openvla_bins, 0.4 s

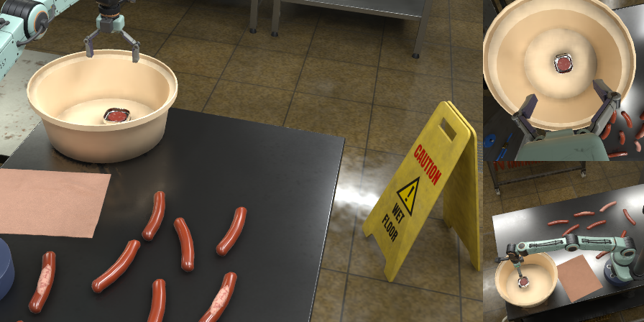R -287 -228 1479, -5 80 60, 99 12 -8, 92. Camera 906, 5 -80 -60

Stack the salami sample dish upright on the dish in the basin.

done
